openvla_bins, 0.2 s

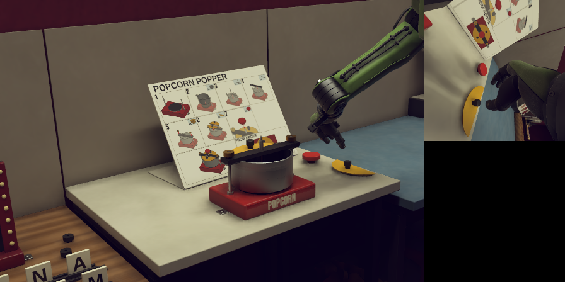R 334 0 1490, 54 67 51, -41 -32 86, 42, tips 15 18 124, 24 75 126, 6 75 125, -10 40 66. Base. Camera 528, -5 -96 -28

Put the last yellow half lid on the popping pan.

132 138 128 125 135 131 113 128 128 128 128 128 128 128 128 128 128 128 128 128 128 128
